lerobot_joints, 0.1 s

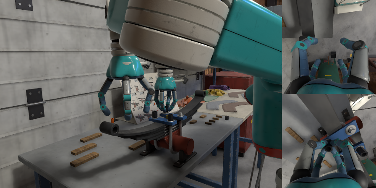R joints 90 20 -67 80 -92 95 163, 450 10 174, 0 0 -100, -8 100 0, 13, tips 0 -14 123, 14 0 123, 0 12 123, -14 0 124. L joints 70 89 -49 118 -74 99 -93, 375 367 257, -1 -1 -100, -78 -63 1, 77, tips 0 45 123, 45 0 123, 0 -45 123, -45 0 123. Torso joints 429. Base. Camera 77 765 381, 54 -83 -17, -84 -54 -3
{"right_j1.pos": 89.9, "right_j2.pos": 20.2, "right_j3.pos": -67.4, "right_j4.pos": 80.5, "right_j5.pos": -91.5, "right_j6.pos": 95.2, "right_j7.pos": 163.0, "right_grip.pos": 10, "right_thumb_x.pos": 0.0, "right_thumb_y.pos": -14.3, "right_thumb_z.pos": 123.1, "right_index_x.pos": 14.3, "right_index_y.pos": 0.0, "right_index_z.pos": 123.1, "right_middle_x.pos": 0.0, "right_middle_y.pos": 12.2, "right_middle_z.pos": 122.9, "right_ring_x.pos": -14.2, "right_ring_y.pos": 0.0, "right_ring_z.pos": 123.5, "left_j1.pos": 70.2, "left_j2.pos": 88.8, "left_j3.pos": -49.0, "left_j4.pos": 117.9, "left_j5.pos": -73.5, "left_j6.pos": 98.7, "left_j7.pos": -92.9, "left_grip.pos": 61, "left_thumb_x.pos": 0.0, "left_thumb_y.pos": 45.0, "left_thumb_z.pos": 122.8, "left_index_x.pos": 44.7, "left_index_y.pos": 0.0, "left_index_z.pos": 123.2, "left_middle_x.pos": 0.0, "left_middle_y.pos": -45.2, "left_middle_z.pos": 123.2, "left_ring_x.pos": -45.3, "left_ring_y.pos": 0.0, "left_ring_z.pos": 123.2, "t1.pos": 429.2, "forward.pos": 0.0, "left.pos": 0.0, "turn_left.pos": 0.0}

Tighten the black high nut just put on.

{"right_j1.pos": 90.0, "right_j2.pos": 20.2, "right_j3.pos": -67.3, "right_j4.pos": 80.3, "right_j5.pos": -91.4, "right_j6.pos": 95.3, "right_j7.pos": 168.5, "right_grip.pos": 0, "right_thumb_x.pos": 0.0, "right_thumb_y.pos": 0.7, "right_thumb_z.pos": 115.1, "right_index_x.pos": -6.7, "right_index_y.pos": -1.0, "right_index_z.pos": 111.1, "right_middle_x.pos": -1.0, "right_middle_y.pos": -7.8, "right_middle_z.pos": 110.9, "right_ring_x.pos": 8.8, "right_ring_y.pos": -1.0, "right_ring_z.pos": 110.5, "left_j1.pos": 70.2, "left_j2.pos": 88.8, "left_j3.pos": -49.0, "left_j4.pos": 117.9, "left_j5.pos": -73.5, "left_j6.pos": 98.7, "left_j7.pos": -92.9, "left_grip.pos": 61, "left_thumb_x.pos": 0.0, "left_thumb_y.pos": 45.4, "left_thumb_z.pos": 122.8, "left_index_x.pos": 44.5, "left_index_y.pos": 0.0, "left_index_z.pos": 123.2, "left_middle_x.pos": 0.0, "left_middle_y.pos": -45.0, "left_middle_z.pos": 123.2, "left_ring_x.pos": -45.0, "left_ring_y.pos": 0.0, "left_ring_z.pos": 123.2, "t1.pos": 429.2, "forward.pos": 0.0, "left.pos": 0.0, "turn_left.pos": 0.0}
